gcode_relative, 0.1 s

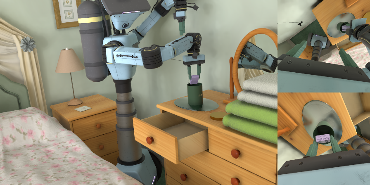R 474 -191 306, -1 0 -100, -93 -37 1, 39. L 405 -30 539, 0 0 -100, 0 -100 0, 110. Camera 584 -1906 720, -24 93 -27, 97 22 -9

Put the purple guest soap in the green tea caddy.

T1 G91 G1 X0.0 Y-0.1 Z-7.8 A0.0 B0.0 C0.0 S29.7
